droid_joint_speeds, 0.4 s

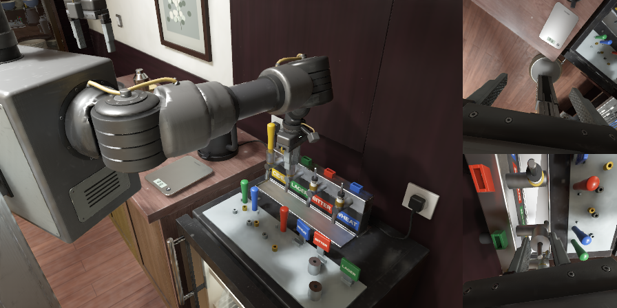R joints 89 28 -109 64 -72 7 51, 625 -317 172, 0 0 -100, -97 24 0, 32. L joints 170 15 -144 122 -32 54 -173, 383 185 560, 0 0 -100, 0 -100 0, 110. Torso joints 938. Base. Camera -228 -616 766, 72 45 -53, 50 -86 -4

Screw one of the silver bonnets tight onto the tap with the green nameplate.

[0.02, -0.02, -0.05, -0.01, 0.02, 0.03, 1.65, 0.74, 0.00, 0.00, 0.00, -0.01, 0.00, 0.01, 0.00, 0.00, -0.001, 0.000, 0.000, 0.000]
